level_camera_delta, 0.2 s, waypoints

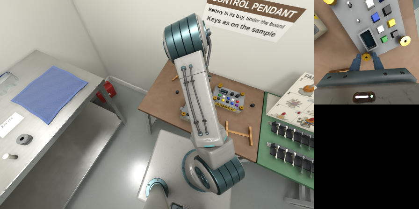R 225 719 421, 0 100 0, -77 0 -64, 33. Base. Camera 785, 0 88 47, 100 0 0

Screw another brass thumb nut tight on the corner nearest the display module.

R500500500500443500500
